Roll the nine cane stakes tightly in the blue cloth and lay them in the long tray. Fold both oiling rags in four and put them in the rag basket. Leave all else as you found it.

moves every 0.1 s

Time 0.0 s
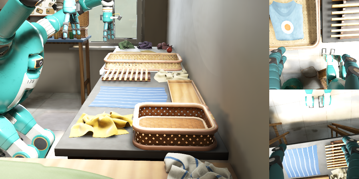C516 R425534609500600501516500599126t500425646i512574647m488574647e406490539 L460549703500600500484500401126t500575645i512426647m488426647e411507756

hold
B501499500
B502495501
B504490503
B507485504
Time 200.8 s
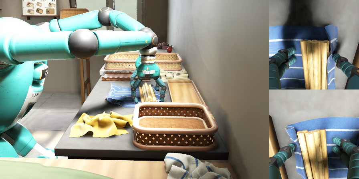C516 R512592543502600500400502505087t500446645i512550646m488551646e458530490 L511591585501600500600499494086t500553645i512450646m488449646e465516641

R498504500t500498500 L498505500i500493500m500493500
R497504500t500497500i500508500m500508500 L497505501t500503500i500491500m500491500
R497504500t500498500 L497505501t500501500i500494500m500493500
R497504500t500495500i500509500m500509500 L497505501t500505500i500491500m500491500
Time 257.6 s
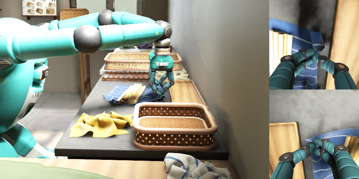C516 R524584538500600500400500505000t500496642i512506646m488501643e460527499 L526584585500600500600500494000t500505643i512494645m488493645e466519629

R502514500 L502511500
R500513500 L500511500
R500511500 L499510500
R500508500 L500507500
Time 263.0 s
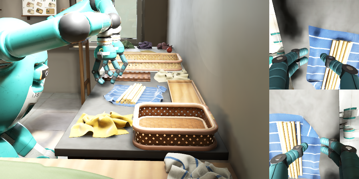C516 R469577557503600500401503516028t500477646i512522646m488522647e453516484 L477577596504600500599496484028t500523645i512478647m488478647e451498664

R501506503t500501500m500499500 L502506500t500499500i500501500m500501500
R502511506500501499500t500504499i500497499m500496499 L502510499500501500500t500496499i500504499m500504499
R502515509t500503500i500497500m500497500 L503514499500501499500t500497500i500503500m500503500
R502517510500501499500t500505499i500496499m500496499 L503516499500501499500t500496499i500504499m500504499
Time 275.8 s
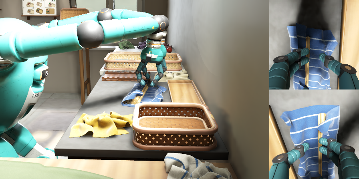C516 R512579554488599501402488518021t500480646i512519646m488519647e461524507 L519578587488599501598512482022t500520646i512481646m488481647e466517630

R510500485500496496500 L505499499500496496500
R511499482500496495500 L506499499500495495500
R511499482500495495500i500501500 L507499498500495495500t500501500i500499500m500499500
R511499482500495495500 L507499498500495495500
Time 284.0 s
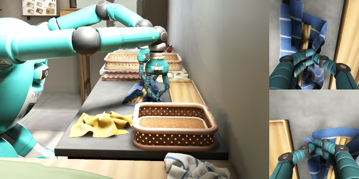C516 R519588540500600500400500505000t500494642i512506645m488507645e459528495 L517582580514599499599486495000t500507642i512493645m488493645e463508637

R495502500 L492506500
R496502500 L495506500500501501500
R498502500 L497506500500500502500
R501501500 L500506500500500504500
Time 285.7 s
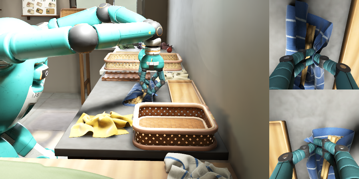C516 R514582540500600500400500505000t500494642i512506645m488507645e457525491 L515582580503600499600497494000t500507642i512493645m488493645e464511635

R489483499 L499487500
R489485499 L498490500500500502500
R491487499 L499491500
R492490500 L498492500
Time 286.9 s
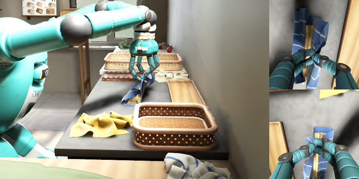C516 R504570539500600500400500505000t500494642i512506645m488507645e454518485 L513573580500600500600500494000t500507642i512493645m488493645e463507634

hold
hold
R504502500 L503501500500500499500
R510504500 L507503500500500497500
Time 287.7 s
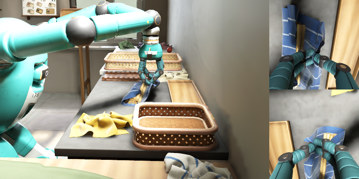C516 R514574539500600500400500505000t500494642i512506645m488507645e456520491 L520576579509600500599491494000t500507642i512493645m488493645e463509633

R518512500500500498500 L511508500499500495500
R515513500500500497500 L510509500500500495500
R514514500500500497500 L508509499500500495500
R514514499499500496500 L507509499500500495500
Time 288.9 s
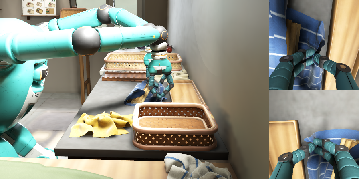C516 R524588539507600500400507505000t500494642i512506645m488507645e459528495 L525586579519598499598481494000t500506642i512493645m488493645e465513633

R495504500 L494507500
R494504500 L494507500500500502500
R494504500 L495506500500500502500e500500499
R495504501e499498497 L495506500500500503500e500500498
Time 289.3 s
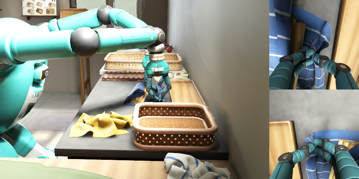C516 R521589539507600500400507505000t500494642i512506645m488507645e459529493 L522589579516599499599484494000t500506642i512493645m488493645e465514634

R496504500 L496505500
R497502500 L497504500500500501500
L498503500
hold
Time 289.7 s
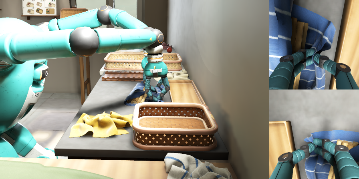C516 R520590539507600500400507505000t500494642i512506645m488507645e458528492 L521590579514599499599486494000t500507642i512493645m488493645e465514633

hold
R500497500500500501500 L500497500500500501500
R500492500 L500493500500500502500
R500485501500500502500 L501488500500500502500
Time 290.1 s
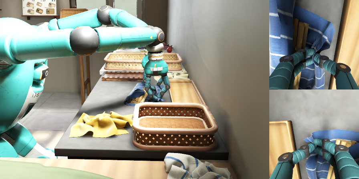C516 R520588539506600500400506505000t500494642i512506645m488507645e458528492 L521588579512599499599488494000t500507642i512493645m488493645e465514633

R499480500500500504500 L501484500500500503500
R497478500500500504500 L500483500500500504500
R495479500500501503500 L499483500500501504500
R492481501 L496485500501501503500
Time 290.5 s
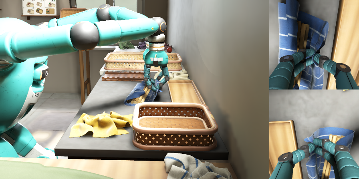C516 R518578539501600500400501506000t500494642i512506645m488507645e458524495 L521581579507600499600493494000t500507642i512493645m488493645e464512632

R488483500500501501500 L494487500501502503500
R485485500500502501500e494488490 L491489500500502503500
R484486501500503501500 L490490501500502503500
R483488501500502500500 L489491501500502503500
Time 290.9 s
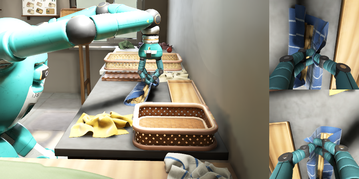C516 R512572540500600500400500509000t500494642i512506645m488507645e456519491 L517576580502600500600498491000t500507642i512493645m488493645e464510632

R482490502500502499500 L489493501500502502500
R482495501500503498500 L487496501500503500500
R481499502500503498500 L486499501500503498500
R481502503500503497500 L485500502500503497500
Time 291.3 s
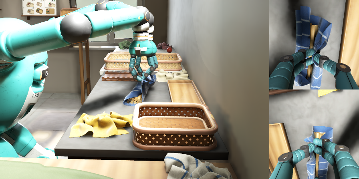C516 R504570541504600500401504513000t500494642i512506645m488507645e453517485 L511575580503600500599497486000t500507642i512493645m488493645e462507636

R482503503500503497500 L485502502500503497500
R483505502500502497500 L487503502500502496500
R486506502500501497500 L488505502500501496500
R488507502500501497500e495497492 L488506502500501496500
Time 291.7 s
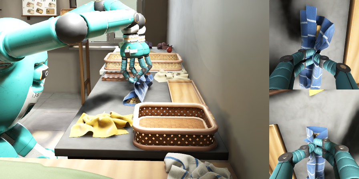C516 R497572542508600499402508516000t500494642i512506645m488507645e451517480 L506576581509600499598491484000t500507642i512493645m488493645e460504642

R489507502501501497500 L489507502500501495500e495492508
R490507501500501497500 L489508502500501495500
R491508501500501497500 L490507501500501496500
R492508502500500498500 L491508502500501497500
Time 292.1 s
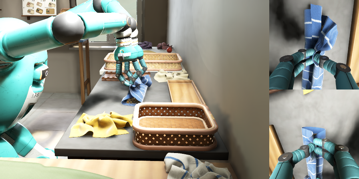C516 R493576543514599499402513517000t500494642i512506645m488507645e449517477 L501580582517599499597484482000t500507642i512493645m488493645e459501645

R494506501500500498500 L493507501500500497500
R495505500500500498500 L494507501500500498500
R496505500500500498500 L495507500500500498500
R497504501500500498500 L497506501
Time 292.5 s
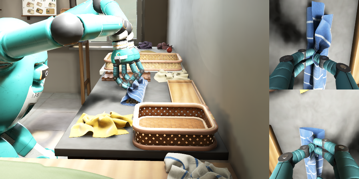C516 R490578543516599499403516517000t500494642i512506645m488507645e449517476 L498583582520598499596480482000t500507642i512493645m488493645e458501647

L499503501500500499500
R499501500
hold
L500500500
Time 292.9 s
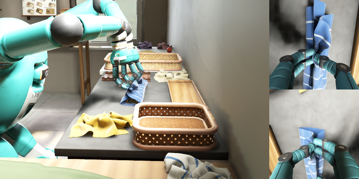C516 R490578543517599499403517517000t500494642i512506645m488507645e449517476 L498583583521598499596479482000t500507642i512493645m488493645e458501647

hold
hold
hold
hold
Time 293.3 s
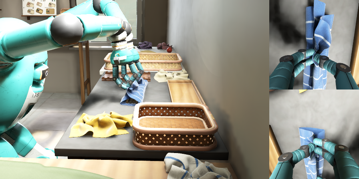C516 R490578543517599499403517517000t500494642i512506645m488507645e449517476 L498583583521598499596479482000t500507642i512493645m488493645e458501647

hold
L499500500t500490496
Lt500494498i500505498m500506498
L499501500t500503501i500498500m500498500
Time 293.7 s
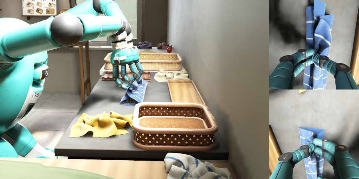C516 R490578543517599499403517517000t500494642i512506645m488507645e449517476 L498583583521598499596480482000t500506643i512493645m488493645e458501647

L498501500t500508503i500494502m500494502
L498501500t500511503i500491502m500491502
L498500500t500510502i500491501m500491501
hold
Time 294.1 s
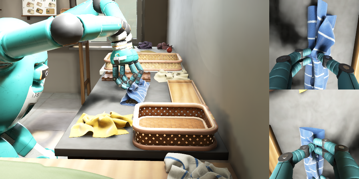C516 R490578543517599499403517517000t500494642i512506645m488507645e449517476 L497584583521598499596479482015t500517645i512484647m488484647e458500647

L499497500500500501500t500504500i500496500m500496500
L500493500500500502500t500504500i500496500m500495500
L501489500500500503500i500496500
L502487500500500505500t500504500i500495500m500495500
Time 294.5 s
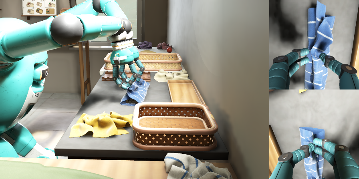C516 R490578543517599499403517517000t500494642i512506645m488507645e449517476 L497580583517599499597483482024t500521646i512480646m488480647e458500647

L505486499500500507500m500497500
L508487499500500508500t500504500i500496500m500497500
L511490500501500508500m500498500
L512492500501500508500m500498500
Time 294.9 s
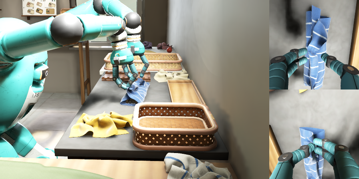C516 R490578543517599499403517517000t500494642i512506645m488507645e449517476 L501575582505600500598495482032t500525646i512476647m488476647e459502645

L509494499500500506500
L506496500500500504500
L502498500
hold
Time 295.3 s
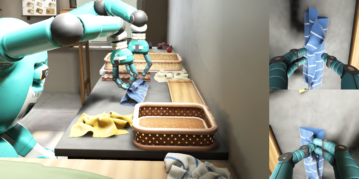C516 R490578543517599499403517517000t500494642i512506645m488507645e449517476 L503573582500600500598500482033t500526646i512475647m488475647e460503642

hold
hold
L503501501500502502500
L505502501499505505500
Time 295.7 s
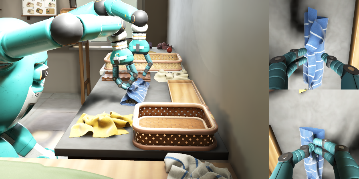C516 R490578543517599499403517517000t500494642i512506645m488507645e449517476 L503573582499600500598501481033t500526646i512475647m488475647e461504642

L507504501499508509500
L508505502499510511500
L509506502499511511500
L509506502499511511500t500499500i500501500m500501500
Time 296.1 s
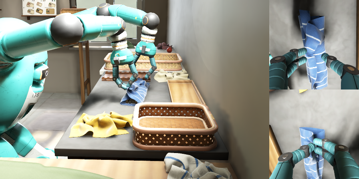C516 R490578543517599499403517517000t500494642i512506645m488507645e449517476 L507576583481598500592518465033t500526646i512475647m488475647e464511636

L508506501499510511500
L507507502499509510500
L503510502499506507500
L500512502500503505500
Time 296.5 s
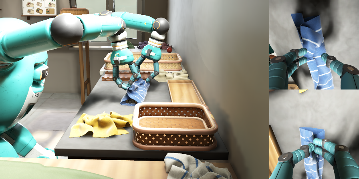C516 R490578543517599499403517517000t500494642i512506645m488507645e449517476 L508579584468595501584529455031t500525646i512476647m488476647e466520627

L498512502
L497510502500500502500
L495506503500500501500
L493503503
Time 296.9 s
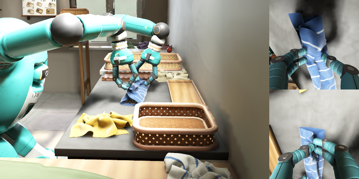C516 R490578543517599499403517517000t500494642i512506645m488507645e449517476 L507583585466594502583531454031t500525646i512476647m488476647e467522627

L493501504
L492500505
L492499505
L492499504
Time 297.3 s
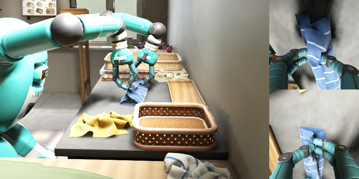C516 R490578543517599499403517517000t500494642i512506645m488507645e449517476 L503583587466594502583531454031t500525646i512476647m488476647e467520633

L492499504
L492499504
L493499503
L495500502e498494504
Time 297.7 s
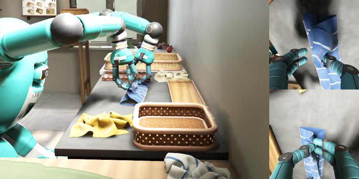C516 R490578543517599499403517517000t500494642i512506645m488507645e449517476 L500582588466594502583531454031t500525646i512476647m488476647e466518637

hold
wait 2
L500500500
Lt500499500m500501500
Li500501500
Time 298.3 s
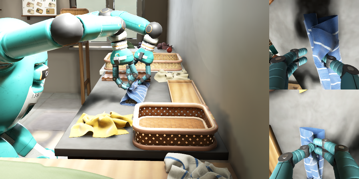C516 R490578543517599499403517517000t500494642i512506645m488507645e449518476 L500582589466594502583531454031t500525645i512476647m488476647e466517638

L500500500500500501500t500497500i500503500m500503500
Lt500496499i500503499m500503499
L500501500500500501500t500497500i500503500m500503500
L500501500500500502500t500497499
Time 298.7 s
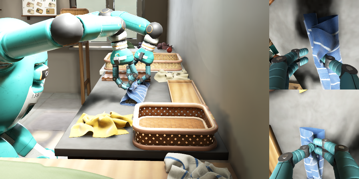C516 R490578543517599499403517517000t500494642i512506645m488507645e449518476 L500583589465594502583532454025t500521645i512479646m488479646e466518637

Lt500493498i500505499m500505499
L501501499500500501500t500496500i500504500m500504500
Lt500498500i500502500m500502500
L501501499t500495499i500505499m500505499
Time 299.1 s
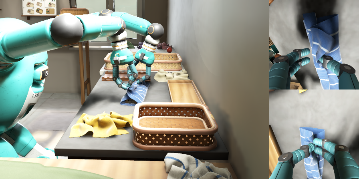C516 R490578543517599499403517517000t500494642i512506645m488507645e449518476 L500583588463593502582534454017t500517645i512483646m488483646e466519636

L501501499t500497501i500504501m500504501
L502501499
L502501499t500498502i500503501m500503501
L502501499t500496501i500505500m500505500
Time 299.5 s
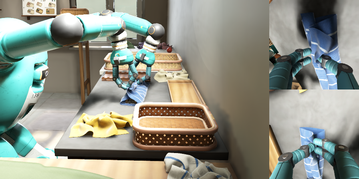C516 R490578543517599499403517517000t500494642i512506645m488507645e449518476 L501583588463593502582534454010t500514645i512486647m488487647e466519635

L502501499t500495500i500506500m500506500
Lt500494500i500506500m500506500
L501501500t500494500i500506500m500506500
L501501500t500494500i500506500m500506500
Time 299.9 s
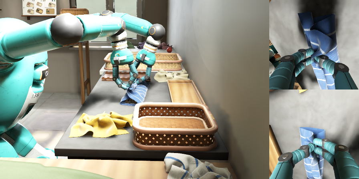C516 R490578543517599499403517517000t500494642i512506645m488507645e449518476 L501584588463593502582534454000t500508646i512492647m488492647e466520634

Lt500493499i500507499m500507499
Lt500497499i500505499m500505499
Lt500489495i500509496m500510496
Lt500482491i500514493m500515493
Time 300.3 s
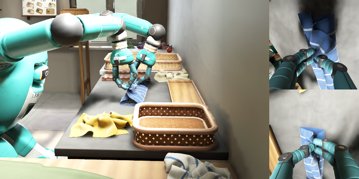C516 R490578543517599499403517517000t500494642i512506645m488507645e449518476 L501584588463593502582534454000t500508647i512494648m488493649e466520634

Lt500478489i500517492m500518491
Lt500479489
hold
hold
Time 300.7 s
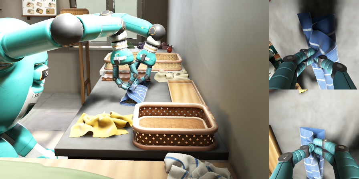C516 R490578543517599499403517517000t500494642i512506645m488507645e449518476 L501584588463593502582534454000t500506647i512494648m488493648e466520634

L499499500501499499500
L497497500501498497500
L495494500501496494500
L494492501501494491500
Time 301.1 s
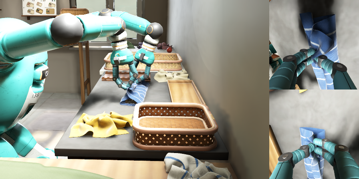C516 R490578543517599499403517517000t500494642i512506645m488507645e449518476 L500583588466594502584531457000t500506647i512495648m488493648e466517637

L494491501501493490500
R499501500 L493491500501493490500
R497502501500500501500 L491493500501492489500
R495503501500500503500 L489495501501491489500
